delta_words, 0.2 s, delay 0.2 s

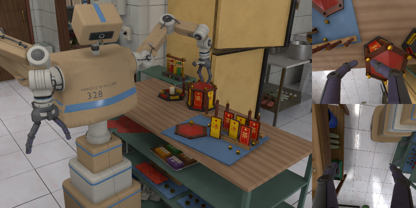R -372 548 955, 0 100 0, 74 0 68, 126, tips 0 -74 146, 0 74 147. L 302 576 1773, 10 99 6, -57 1 82, 30, tips 0 23 146, 0 -23 146. Base. Camera 790, 0 38 92, 100 -1 0

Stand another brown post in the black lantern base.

R right 0 tipaway 0 L right 54 up 2 near 86 tipnear 2 cw 2 tipleft 2t500500499i500500500 B500500500
